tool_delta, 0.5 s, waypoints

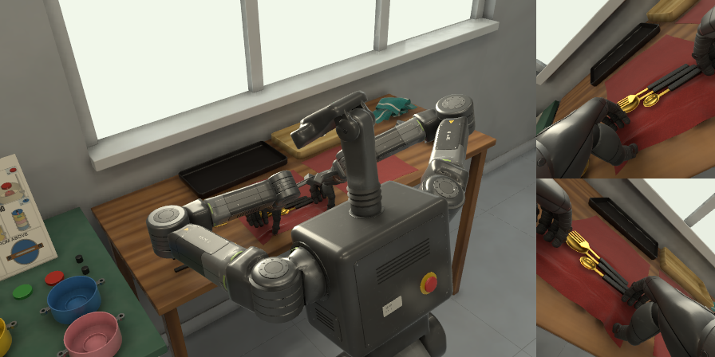R 110 921 1245, 0 100 0, -56 0 83, 42, tips 16 18 125, 21 75 126, 4 75 125, -12 75 121, -28 77 110. L -54 922 1151, 0 100 0, 56 0 -83, 37, tips 15 -21 125, 21 -73 126, 4 -73 125, -13 -73 122, -28 -75 109. Base. Camera 937, -3 55 83, 100 6 0

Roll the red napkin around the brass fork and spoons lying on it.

R500500504500500500501t500499499m500500500r500500500l500499500 L500500504500500500501t501501499m500500500r500500500l500500500 B500500500
